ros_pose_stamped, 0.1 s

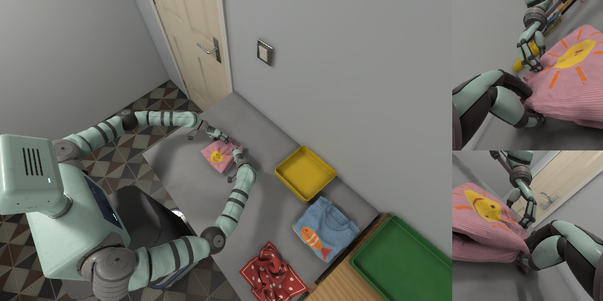R 637 -43 25, 21 42 -88, 37 80 47, 2, tips 14 33 104, 19 47 105, 4 48 105. L 633 65 23, 20 -31 -93, -48 79 -37, 38, tips 13 -14 105, 18 -65 105, 3 -64 105. Base. Camera 371 -455 983, 22 43 -88, 77 -63 -11
right_pose: {position: {x: 0.6366, y: -0.0433, z: 0.0252}, orientation: {x: 0.211, y: 0.947, z: 0.235, w: 0.056}}
right_gripper: {position: 0.0022}
right_thumb: {thumb_x: 0.0139, thumb_y: 0.0327, thumb_z: 0.1038}
right_index: {index_x: 0.0194, index_y: 0.0466, index_z: 0.1052}
right_middle: {middle_x: 0.0036, middle_y: 0.0484, middle_z: 0.1052}
left_pose: {position: {x: 0.6334, y: 0.0647, z: 0.0234}, orientation: {x: -0.265, y: 0.945, z: -0.181, w: 0.054}}
left_gripper: {position: 0.0382}
left_thumb: {thumb_x: 0.0129, thumb_y: -0.0136, thumb_z: 0.1045}
left_index: {index_x: 0.0175, index_y: -0.0646, index_z: 0.1055}
left_middle: {middle_x: 0.0033, middle_y: -0.0644, middle_z: 0.1052}
base: {forward: 0.0000, left: 0.0000, turn_left: 0.000}

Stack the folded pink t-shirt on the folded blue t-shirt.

right_pose: {position: {x: 0.6366, y: -0.0432, z: 0.0251}, orientation: {x: 0.210, y: 0.947, z: 0.235, w: 0.056}}
right_gripper: {position: 0.0000}
right_thumb: {thumb_x: 0.0161, thumb_y: 0.0582, thumb_z: 0.0907}
right_index: {index_x: 0.0159, index_y: 0.0281, index_z: 0.0960}
right_middle: {middle_x: 0.0039, middle_y: 0.0391, middle_z: 0.1009}
left_pose: {position: {x: 0.6341, y: 0.0640, z: 0.0232}, orientation: {x: -0.267, y: 0.949, z: -0.160, w: 0.046}}
left_gripper: {position: 0.0375}
left_thumb: {thumb_x: 0.0131, thumb_y: -0.0136, thumb_z: 0.1044}
left_index: {index_x: 0.0174, index_y: -0.0643, index_z: 0.1054}
left_middle: {middle_x: 0.0031, middle_y: -0.0650, middle_z: 0.1054}
base: {forward: 0.0000, left: 0.0001, turn_left: 0.000}
